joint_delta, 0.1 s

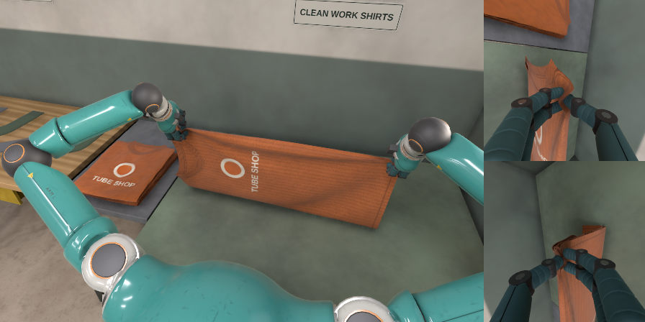R joints 148 99 -88 115 -92 78 49, 559 -316 280, 64 -1 -76, -76 0 -64, 0, tips 0 -9 145, 12 6 146, -12 5 146. L joints 142 98 -82 115 -92 79 51, 560 303 279, 65 0 -76, 76 1 65, 0, tips 0 6 145, 12 -8 146, -12 -7 145. Torso joints 345. Base. Camera -192 -106 787, 77 22 -60, 28 -96 0

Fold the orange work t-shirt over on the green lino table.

R489483498471494487489500t500529480i500478487m500476486 L520482464472495484492500t500469479i500525487m500523487 B485500500
